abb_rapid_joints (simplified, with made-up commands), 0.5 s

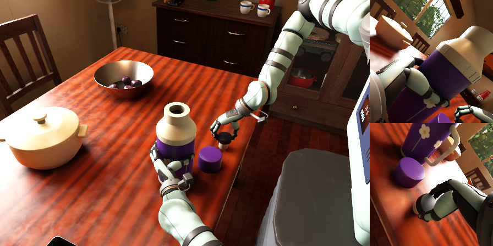R joints 59 76 -113 115 -6 -34 116, 350 -306 52, 0 0 -100, 93 36 0, 43, tips 13 8 104, 18 64 105, 3 63 105. L joints 19 3 -35 66 146 -28 -30, 446 -106 129, -5 -100 3, -100 5 0, 81, tips 13 12 102, 18 -98 99, 3 -98 101. Torso joints 328. Base. Camera 227 407 674, 28 -73 -63, -92 -38 4
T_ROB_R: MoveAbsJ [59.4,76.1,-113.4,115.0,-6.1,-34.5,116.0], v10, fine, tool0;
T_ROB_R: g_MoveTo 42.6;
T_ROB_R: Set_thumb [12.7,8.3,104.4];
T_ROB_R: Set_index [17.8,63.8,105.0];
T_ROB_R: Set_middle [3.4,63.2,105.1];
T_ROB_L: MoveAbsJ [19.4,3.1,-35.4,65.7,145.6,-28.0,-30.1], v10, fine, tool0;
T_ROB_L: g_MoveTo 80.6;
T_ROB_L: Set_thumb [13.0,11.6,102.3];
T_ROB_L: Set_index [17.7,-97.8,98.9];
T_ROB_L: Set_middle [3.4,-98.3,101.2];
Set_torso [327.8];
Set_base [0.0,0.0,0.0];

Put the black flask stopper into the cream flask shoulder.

T_ROB_R: MoveAbsJ [77.9,86.3,-124.1,125.3,2.2,-26.4,102.2], v200, fine, tool0;
T_ROB_R: g_MoveTo 26.8;
T_ROB_R: Set_thumb [13.7,31.5,100.4];
T_ROB_R: Set_index [17.7,47.7,102.0];
T_ROB_R: Set_middle [3.3,54.1,103.0];
T_ROB_L: MoveAbsJ [19.4,3.0,-35.3,65.3,145.7,-28.3,-30.2], v10, fine, tool0;
T_ROB_L: Set_thumb [12.1,-32.5,102.3];
T_ROB_L: Set_index [17.2,-73.3,104.9];
T_ROB_L: Set_middle [3.5,-78.9,103.7];
Set_torso [329.2];
Set_base [-0.1,0.0,0.0];
